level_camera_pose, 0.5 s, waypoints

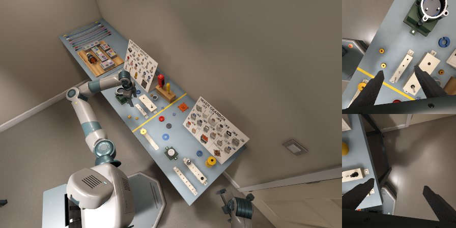R 283 1010 -19, 0 100 0, 34 0 -94, 128. L -302 1011 690, 0 100 0, 17 0 99, 80. Base. Camera 1173, -1 87 49, 100 1 0
R571752245500600500534500406128 L424753423500600500517500599080 B500500500

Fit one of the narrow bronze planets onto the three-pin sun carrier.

L421757419500600500517500599038
